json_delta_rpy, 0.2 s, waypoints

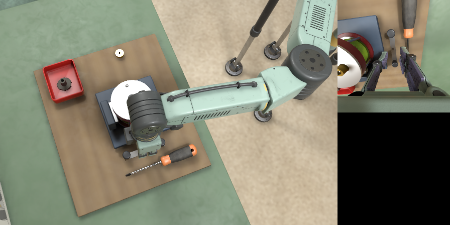R 842 190 862, 2 1 -100, 23 97 1, 31. Base. Camera 941 377 1752, -21 -25 -95, -88 48 7

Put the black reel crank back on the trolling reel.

{"arm": {"position": {"x": 0.3, "y": -0.5, "z": -2.4}, "rotation": {"roll": -0.6, "pitch": 1.0, "yaw": 6.6}}, "base": {"forward": 0.1, "left": 0.2, "turn_left": 0.0}}
